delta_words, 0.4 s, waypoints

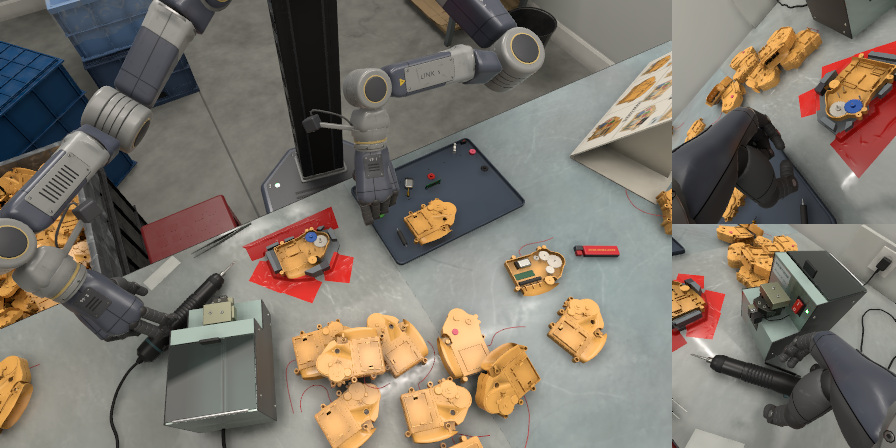R -338 656 236, 13 95 28, 73 10 -68, 60, tips 15 10 124, 23 84 125, 6 85 125, -10 40 66, -21 39 60. L 28 692 441, -2 100 -1, -14 1 99, 6, tips 18 -32 106, 18 -62 108, 7 -44 74, -10 -40 66, -21 -39 59. Base. Camera 738, -4 86 51, 100 4 0

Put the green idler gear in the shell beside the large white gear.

R right 0 open 1t500500500i500501500m500500500r500500500l500500500 L right 36 down 12 away 14 ccw 3 tipright 2 close 2t500499500i501501501m500500501r500500499l501500500
